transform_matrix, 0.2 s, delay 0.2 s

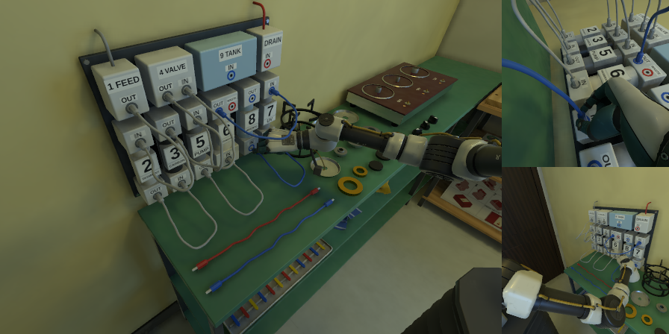R 578 -542 897, 74 -26 -63, 63 60 49, 3, tips 15 35 124, 16 60 126, 7 45 62, -10 42 56, -22 42 51. Base. Camera 436 169 1481, 17 -72 -67, -97 -24 1
matrix: -0.248 0.631 0.736 0.578 0.756 0.601 -0.261 -0.542 -0.606 0.491 -0.625 0.897; gripper: 0.003; thumb: 0.015 0.035 0.124; index: 0.016 0.060 0.126; middle: 0.007 0.045 0.062; ring: -0.010 0.042 0.056; little: -0.022 0.042 0.051
base: 0.000 0.000 0.000

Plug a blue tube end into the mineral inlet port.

matrix: -0.247 0.631 0.735 0.586 0.755 0.601 -0.262 -0.550 -0.607 0.491 -0.625 0.899; gripper: 0.001; thumb: 0.018 0.064 0.111; index: 0.021 0.031 0.112; middle: 0.007 0.045 0.063; little: -0.021 0.042 0.051
